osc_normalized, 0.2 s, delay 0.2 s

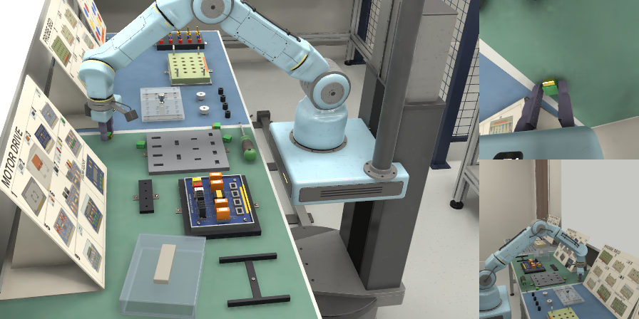R 659 19 14, 0 0 -100, 39 92 0, 26. Base. Camera 562 1447 852, -16 -82 -54, -99 16 4

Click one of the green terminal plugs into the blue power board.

[0.000, 0.000, 0.000, 0.000, 0.000, 0.000, 1.00, 0.000, 0.000, 0.000]
